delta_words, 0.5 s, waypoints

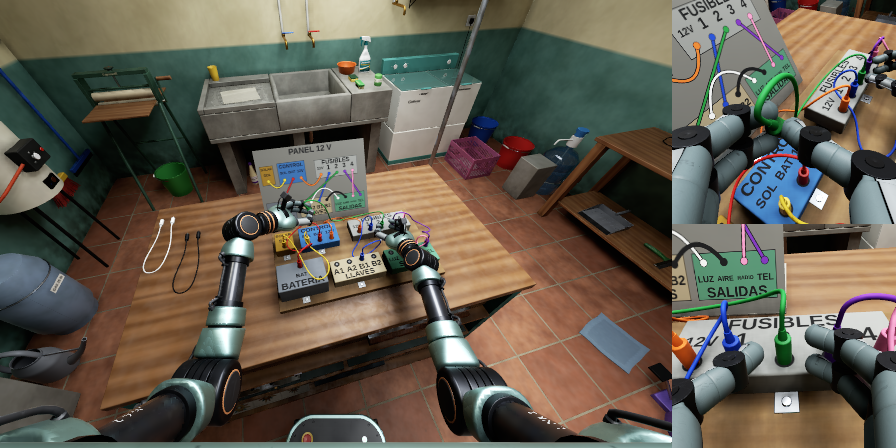R 177 654 580, -23 37 90, 97 0 25, 28, tips 0 -23 145, 12 22 146, -12 23 147. L -86 540 540, 58 43 69, 73 10 -68, 1, tips 0 6 144, 12 -12 147, -12 -11 147. Base. Head 0 48. Camera 747, 0 74 67, 100 0 0

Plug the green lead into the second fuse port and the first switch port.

R left 5 down 12 away 19 tipaway 0 close 6t500504499i500496500m500497500 L away 1 close 1t500486493i500516493m500515494 B500500500
